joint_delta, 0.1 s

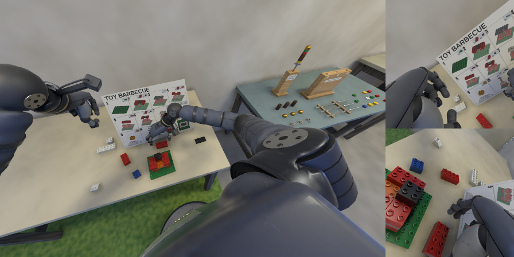R joints 37 38 -51 93 70 -59 -33, 514 -122 54, 0 1 -100, 38 93 1, 83, tips 15 -3 124, 23 96 125, 6 96 125, -10 40 66, -21 39 59. L joints 70 22 -52 112 47 -104 52, 522 40 339, 0 0 -100, -97 26 0, 12, tips 18 -28 106, 17 -66 108, 6 -44 74, -10 -40 66, -22 -39 59. Torso joints 699. Base. Head -37 53. Camera 110 -44 662, 48 -36 -80, -60 -80 0

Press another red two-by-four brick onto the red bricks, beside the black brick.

R496489494476500508480490t500505500i500495500m500495500r500500500l500500500 L500500500500500500500501t500500500i500500500m500500500r500500500l500500500 B500500500 E501500
